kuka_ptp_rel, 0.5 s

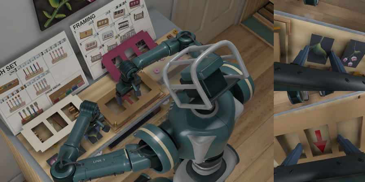R joints 79 11 -86 96 -99 94 -95, 399 23 58, -2 -2 -100, 0 100 -2, 97. L joints 81 65 -94 122 -100 82 -122, 371 262 31, 1 0 -100, 0 100 0, 57. Torso joints 384. Base. Camera -326 693 1588, 39 -39 -83, -67 -74 3

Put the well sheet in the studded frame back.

R: PTP_REL {A1 -0.40, A2 1.38, A3 -0.01, A4 2.33, A5 -1.32, A6 -1.28, A7 0.85}
R: GRIP(84.6)
L: GRIP(45.4)
